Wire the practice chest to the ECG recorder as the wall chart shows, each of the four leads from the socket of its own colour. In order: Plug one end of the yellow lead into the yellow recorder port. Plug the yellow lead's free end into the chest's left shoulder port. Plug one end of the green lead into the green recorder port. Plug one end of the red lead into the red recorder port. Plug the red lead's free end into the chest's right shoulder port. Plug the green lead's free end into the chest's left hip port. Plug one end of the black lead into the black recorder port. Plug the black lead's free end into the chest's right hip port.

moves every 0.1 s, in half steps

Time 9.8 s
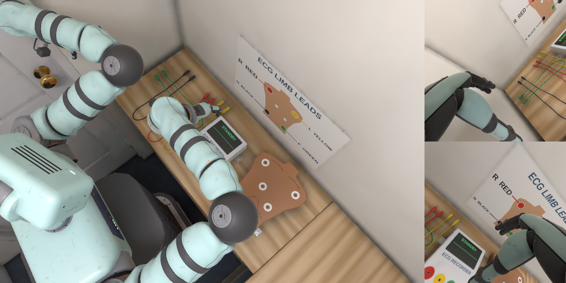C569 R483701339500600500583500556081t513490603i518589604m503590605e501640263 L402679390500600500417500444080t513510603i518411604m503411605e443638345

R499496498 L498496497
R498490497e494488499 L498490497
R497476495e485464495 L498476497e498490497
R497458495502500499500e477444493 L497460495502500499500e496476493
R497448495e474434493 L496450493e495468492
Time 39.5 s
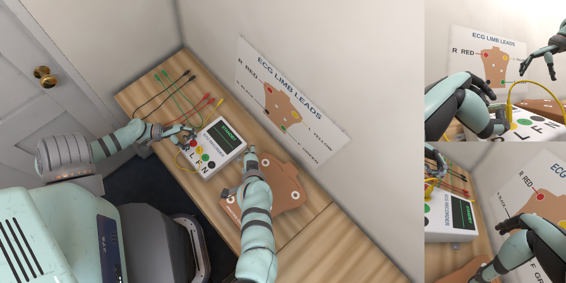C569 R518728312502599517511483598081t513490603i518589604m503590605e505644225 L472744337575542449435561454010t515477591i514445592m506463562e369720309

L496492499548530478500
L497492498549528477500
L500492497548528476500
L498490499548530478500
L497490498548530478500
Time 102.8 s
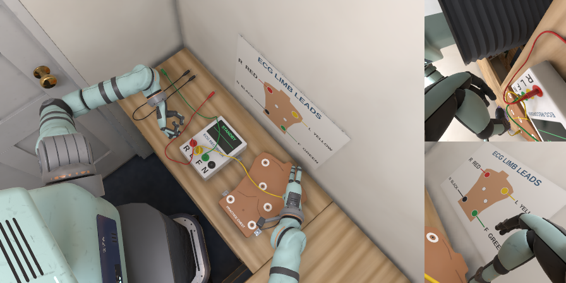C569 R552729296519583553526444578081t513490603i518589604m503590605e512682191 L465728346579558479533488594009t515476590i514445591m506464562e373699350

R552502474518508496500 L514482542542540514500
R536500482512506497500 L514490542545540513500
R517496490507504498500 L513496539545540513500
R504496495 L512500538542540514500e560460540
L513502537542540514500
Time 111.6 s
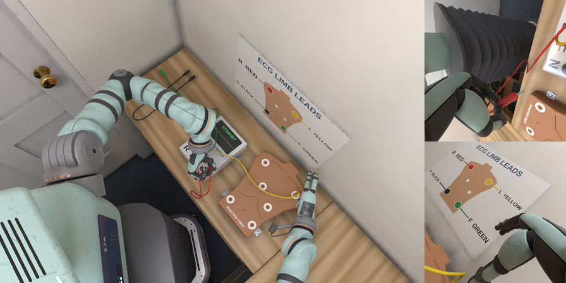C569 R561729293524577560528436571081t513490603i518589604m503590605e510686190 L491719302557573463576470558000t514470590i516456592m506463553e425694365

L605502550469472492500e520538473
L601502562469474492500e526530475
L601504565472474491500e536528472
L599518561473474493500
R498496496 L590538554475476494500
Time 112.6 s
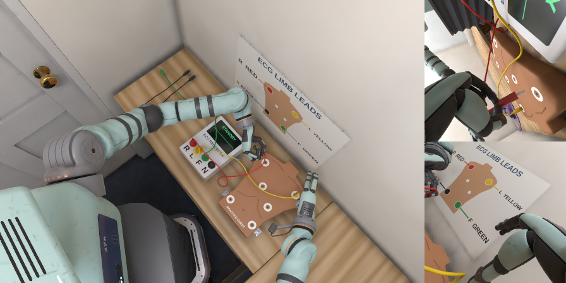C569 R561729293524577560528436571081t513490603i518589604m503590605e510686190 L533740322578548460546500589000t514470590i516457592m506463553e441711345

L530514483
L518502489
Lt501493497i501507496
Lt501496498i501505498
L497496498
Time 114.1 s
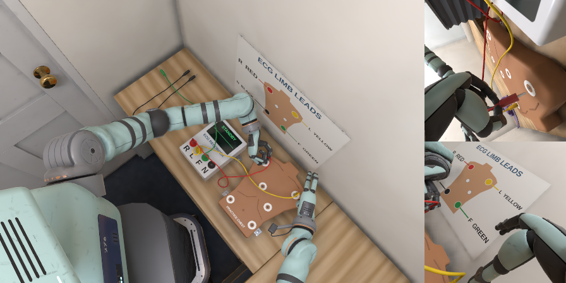C569 R561730293524577560528436571081t513490603i518589604m503590605e510686190 L538742320578547460544503590000t514470591i516456592m506463553e445712342

L502504494478498499500
L502504494478498499500
L499504494
L498506496
L497508498500500500500
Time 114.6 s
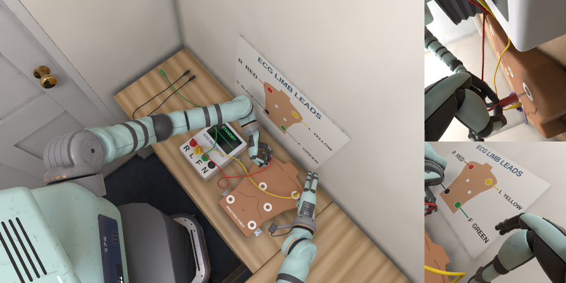C569 R561730293524577560528436571081t513490603i518589604m503590605e510686190 L539745319579541455543515589000t514470591i516456592m506463553e448713339

L496506499
L494504501
L493502502
L495504504t502494497i501506496
L495504504t502493497i501507496
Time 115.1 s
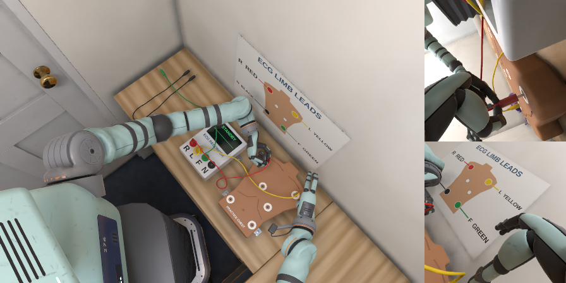C569 R561729292524577560528436571081t513490603i518589604m503590605e510686190 L538746320579541455543515589000t513470590i516456592m506463553e448713339

Lt502492497i501508495
Lt502491496i501509494
L497502500t502490495i501510493
hold
Li500511493
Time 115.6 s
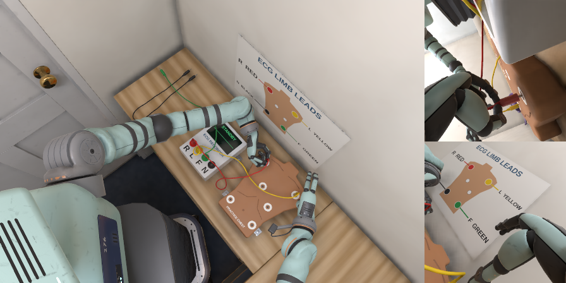C569 R561730292524577560528436571081t513490603i518589604m503590605e510686190 L537747320579541454543515589000t514469590i517456593m506463553e448713339

hold
L500500500t502490495
L502500501i502511493
L500504503
L499508502
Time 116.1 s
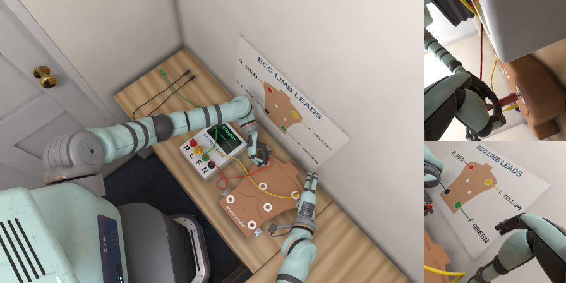C569 R561729293524577560528436571081t513490603i518589604m503590605e510686190 L538747320579540454543515589000t513469590i516456592m506463553e448712339

L497510500
L499512502
L500512503
L499514502
hold
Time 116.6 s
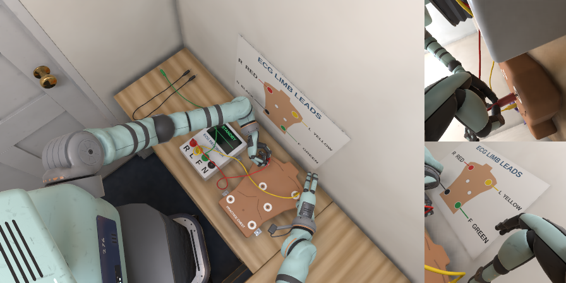C569 R560729292524577560528436571081t513490603i518589604m503590605e510686190 L538748320579540454543515589000t512468589i516455593m506463553e450712338

hold
L497504500
L496496499
L493496500
L492498501
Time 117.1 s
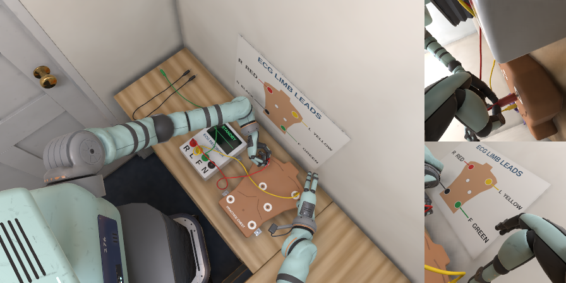C569 R561730293524577560528436571081t513490603i518589604m503590605e510686190 L538748320579541455543515589000t513468590i516455593m506463553e448713338

hold
hold
L497502500
L499506502
L499508502
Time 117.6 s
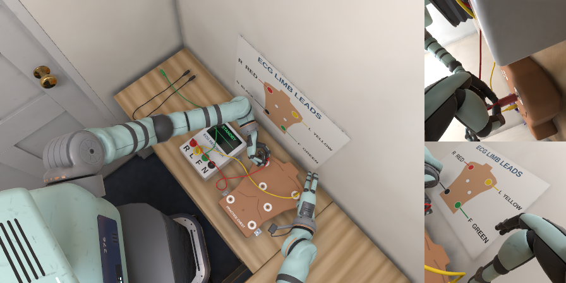C569 R561729292524577560528436571081t513490603i518589604m503590605e510686190 L537748321579540455543515589000t512468589i516455593m506463553e449712338

L499510502
L499512502
L499514502
hold
hold
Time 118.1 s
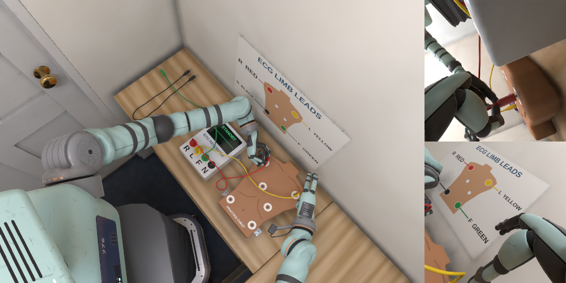C569 R560729292524577560528436571081t513490603i518589604m503590605e510686190 L538748321579540455543515589000t511468589i515455593m506463553e450712338

L499514502
hold
L499512502
hold
L498512503
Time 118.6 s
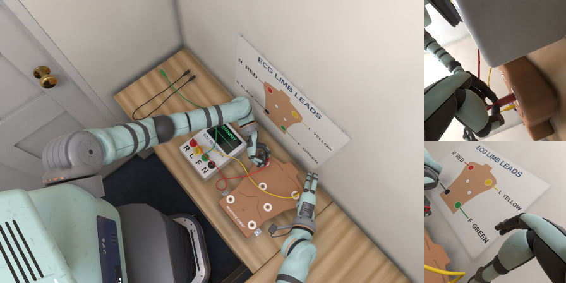C569 R560729292524577560528436571081t513490603i518589604m503590605e510686190 L538749321579540455543515589000t512468589i515455593m506463553e450712338

hold
hold
hold
L497504500t504494498i502511494
L497494498t504495498i502509495
L498490496t504496499i502508496
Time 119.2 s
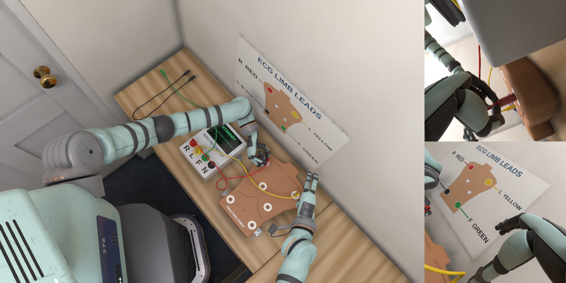C569 R561730292524577560528436571081t513490603i518589604m503590605e510686190 L538749320579541455543515589000t513468590i516455593m506463553e449712338

L497490498t502497499i500507496
L497488498
L497486498t500498499i499505497m500500501
Lt500498499m500500502
L498492499m500500503
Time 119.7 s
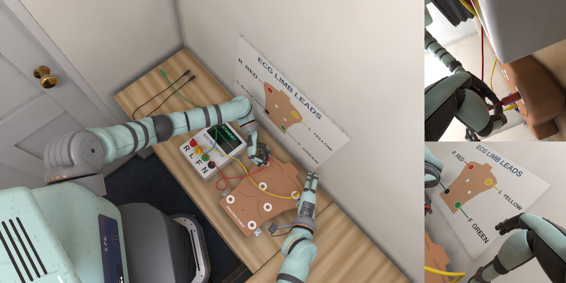C569 R561729293524577560528436571081t513490603i518589604m503590605e510686190 L538747320579541455543515589000t515470591i516456593m506463554e448713339

hold
hold
R489498482497496500500
R480498463494492501500 L496494499t500500499i500500498m499500502
R475498447490488503500 L482490507t500504500i500494499
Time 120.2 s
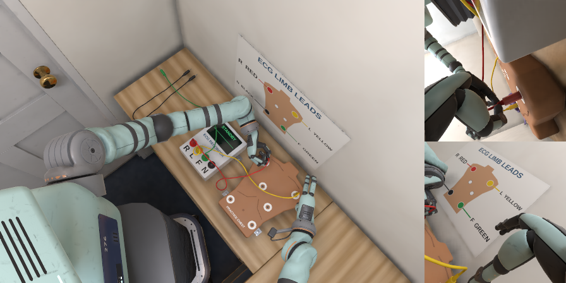C569 R559730289522578559526437573081t513490603i518589604m503590605e511684186 L538747320579541455543515589000t515470591i516455592m506463556e448713339

R469498435485484504500 L468484516500500500500t500507501i499490499m500502504
R461498424481480506500 L461464519t500507500i499490500m500501504
R461498419478478506500 L459442522503502502500m500500504
R464498424481480506500 L458424526510506510500e464470555
R470498436484484505500 L455416537520510520500
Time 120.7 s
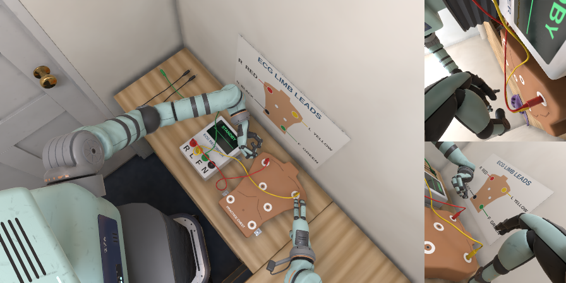C569 R550730269510587548515451586081t513490603i518589604m503590605e516666172 L528735327577545455544513589010t515477590i515445592m505464562e436711348

R477500451488488503500 L442432554527514525500
R483500463490492503500 L429458569530516527500
R490498480 L423478577533516529500
R495496494499498502500 L422492579535516531500
R497496498 L422498579535516533500
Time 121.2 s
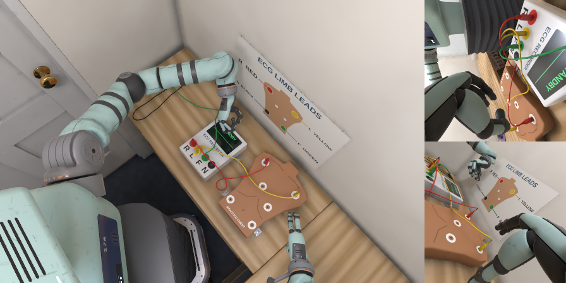C569 R546731261505591542510458590081t513490603i518589604m503590605e516658169 L509726346556575464554500584010t515477590i515444592m505463562e428692365

L421500581538518536500
L422500579541518535500
L422500579541518535500
L422500579540518537500
L420502578540518537500
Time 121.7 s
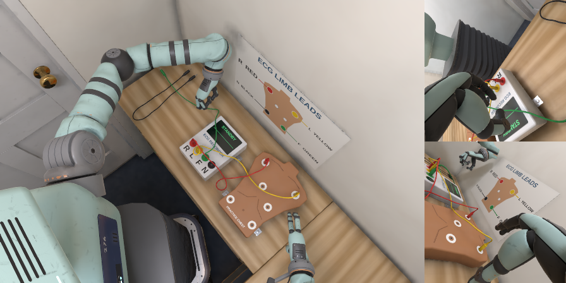C569 R546731261505591542510458590081t513490603i518589604m503590605e516658169 L486728368523597489569491572010t515477590i515444592m505463562e424675372

L420502578540518537500
L420504578541518535500
L423508577539516534500
L423518575538516533500e498486503
L428538571538516533500
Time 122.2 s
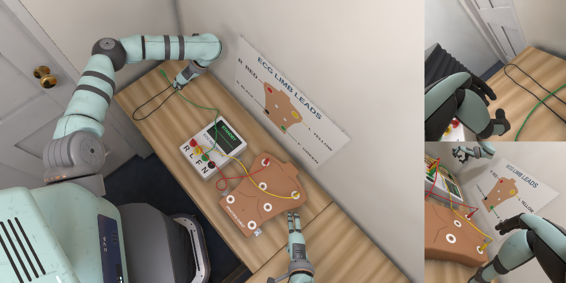C569 R546731261505591542510458590081t513490603i518589604m503590605e516658169 L464731391493597524582492557010t515477590i515444592m505463562e421667374

L437556563535514531500
L449570549530514527500
L459576535528512523500
L469570525521510518500
L476560519515508513500
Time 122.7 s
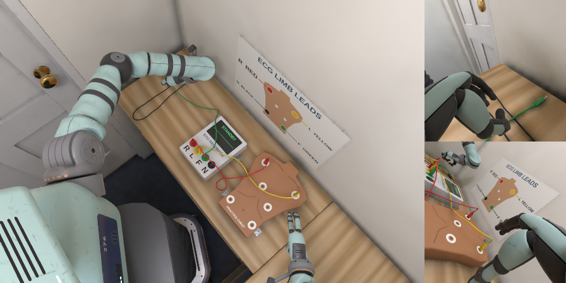C569 R546731261505591542510458590081t513490603i518589604m503590605e516658169 L451749405475584549589499546010t515477590i515444592m505463562e423681371

L479546515510504507500
L484532511
L491516506
hold
hold
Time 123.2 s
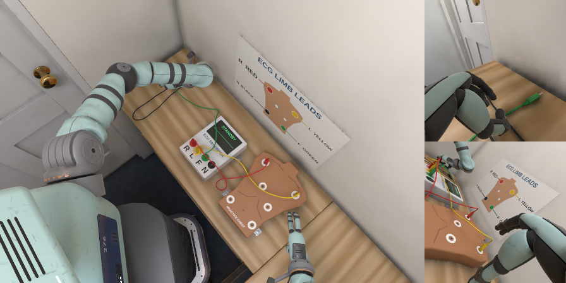C569 R546731261505591542510458590081t513490603i518589604m503590605e516658169 L448757408474581553590500545010t515477590i515444592m505463562e424687368

hold
L489504514
L479512532
L476516539500498500500
L476518539
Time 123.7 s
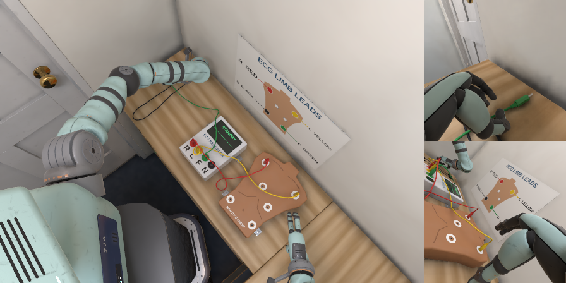C569 R546731261505591542510458590081t513490603i518589604m503590605e516658169 L444761415473581552589500546010t515477590i515444592m505463562e425690367

L479522532
L483524523
L491522513501500498500
L495516506
hold
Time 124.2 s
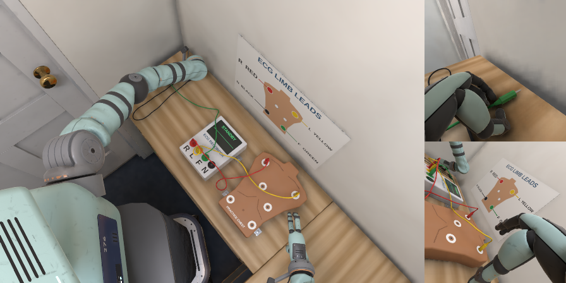C569 R546731261505591542510458590081t513490603i518589604m503590605e516658169 L441767420473581552589500546010t515477590i515445591m505463562e431694363

hold
hold
Lt499500501
L497500498t500498501i500502501
L494498498t500496501i500504501
L492496497t500495500
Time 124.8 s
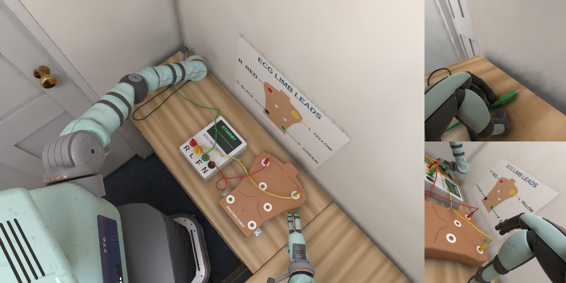C569 R546731261505591542510458590081t513490603i518589604m503590605e516658169 L440767420473581552589500546008t515476591i515446592m505463562e431694363

Li500505500
Li500505500
Li501505500
Lt500499500i501505500
Lt500497500i501505500
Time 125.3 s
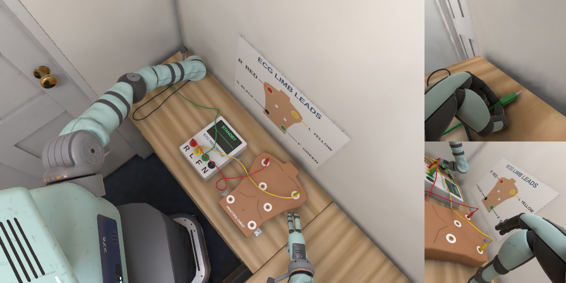C569 R546731261505591542510458590081t513490603i518589604m503590605e516658169 L440767420473581552589500546001t515472590i516453592m505463562e430694364

L498496499i500505500
L498490499t500500499i500501499
L497482498t500497499i501504498m500500499
L498472496t500495498i501505497m500500497
L499468494t500496499i500503499
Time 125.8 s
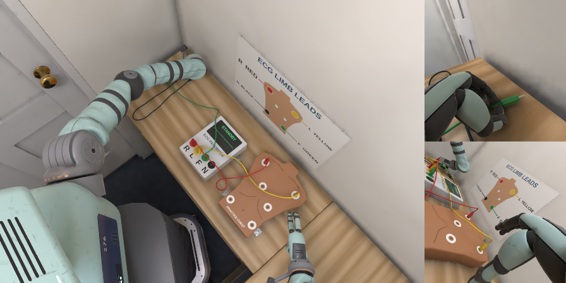C569 R546731261505591542510458590081t513490603i518589604m503590605e516658169 L440764420474581552589500546000t515471590i516456592m505463561e427692365

L499476494m500500497
Lm500500497
Li501503498
hold
L498492496t500496498i501504498m500500499
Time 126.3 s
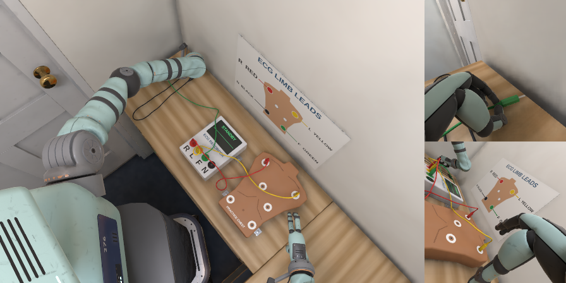C569 R546731261505591542510458590081t513490603i518589604m503590605e516658169 L440761420473581552589500546000t515470591i516456592m505463557e426691366

L500474493t500495498m500500498
L504452488498500499500i500505498
L507432480494498495500m500500498
L511416476490496490500t501494498i501506497m500499498
L516400472487494488500t501493497i502507496
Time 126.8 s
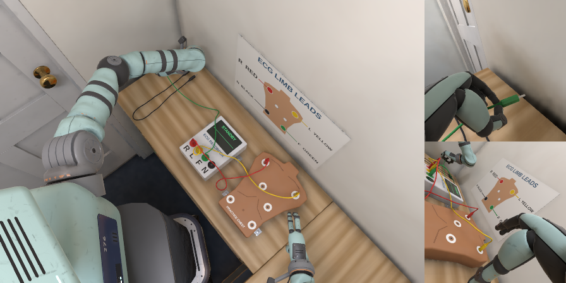C569 R546731261505591542510458590081t513490603i518589604m503590605e516658169 L442748416476584549588498547000t515470591i516456592m505463554e418681372

L519388467485494487500t501492496i502508495
L525388459483492485500t501491495i501509494m500500499
L532396449481492486500t502490495i500509494
L546418434479492485500t502489495
L561444421480492483500
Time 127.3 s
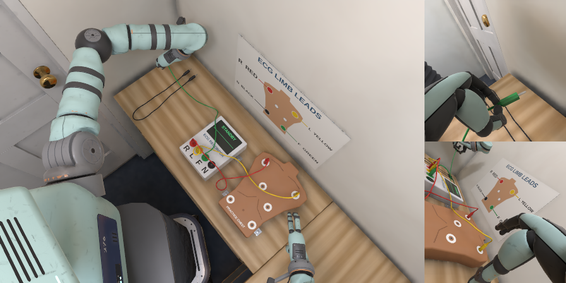C569 R546731261505591542510458590081t513490603i518589604m503590605e516658169 L452722403486593534585493552000t514470591i516457592m505462553e415658375

L570470412479492482500
L572488409479492482500
L573496407479492482500
L574496406477490481500
L574496406477490478500
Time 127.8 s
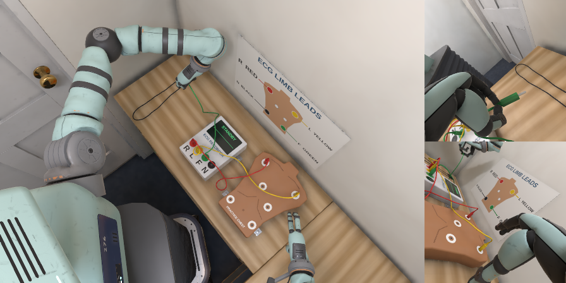C569 R546731261505591542510458590081t513490603i518589604m503590605e516658169 L472718378501599516580490560000t514469591i516457592m505462553e422659375

L574496406477492478500
L574496406477492478500
L576496404477492478500
L574498403478492479500
L571498403478492479500
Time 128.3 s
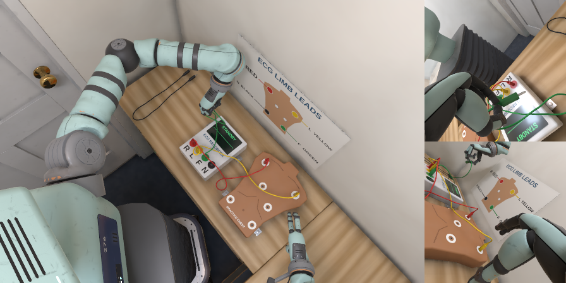C569 R546731261505591542510458590081t513490603i518589604m503590605e516658169 L493718353519598496573488567000t514469591i516457592m505462553e432668372

L570496402477492478500
L566496400477490478500
L562498396477490478500
L558498394477492478500
L555498392478492479500e538564458
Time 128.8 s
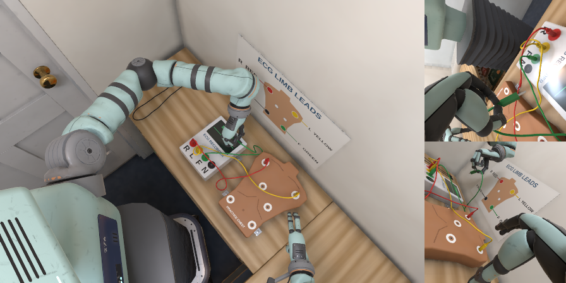C569 R546731261505591542510458590081t513490603i518589604m503590605e516658169 L512718325538590479565490575000t514469591i516457592m505462553e442682366

L552498389478492479500
L541498386478492479500
L525498382480492480500
L501500381480492480500
L481504381480494480500
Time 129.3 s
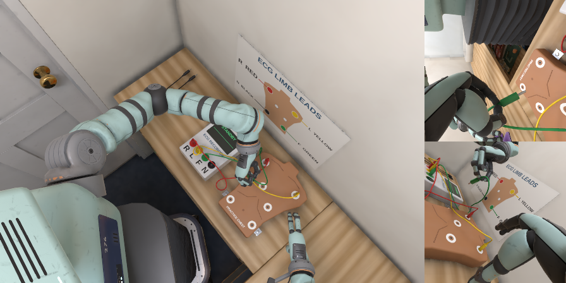C569 R546731261505591542510458590081t513490603i518589604m503590605e516658169 L521719294555577467558494581000t514469591i516457592m505462553e448698354

L471520387480494483500
L470542399482494484500
L482568430483494485500
L495584459485494487500e449570435
L509580474490496490500e467552441
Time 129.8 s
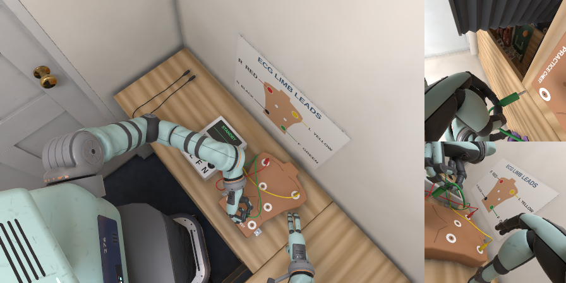C569 R546731261505591542510458590081t513490603i518589604m503590605e516658169 L516733271567562459553499585000t514469591i516457592m505462553e437718338

L518560479493498492500e491530451
L524536478
L527514480
L516502489
Lt502491495i502508495
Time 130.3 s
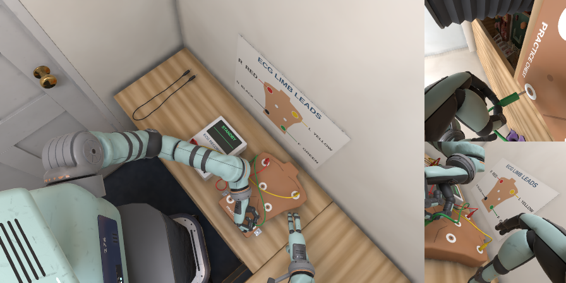C569 R546731261505591542510458590081t513490603i518589604m503590605e516658169 L522742266569559457553500585000t514469591i516457592m505462553e439722330

Lt501494497i501505497
L497496500t501495498
hold
hold
hold
